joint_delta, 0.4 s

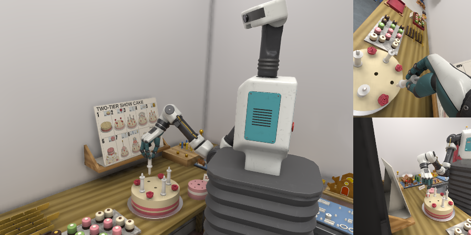R joints 22 -2 110 30 -105 -40, 489 -141 205, 2 3 -100, 57 82 4, 6, tips 14 35 123, 23 53 125, 5 58 125, -10 42 56, -22 42 51. Torso joints 444. Base. Camera -57 892 691, 36 -90 -25, -92 -38 4

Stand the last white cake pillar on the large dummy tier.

R495475476492503451494t503520492i498491496m500490495r500499501l500500500 B500500500
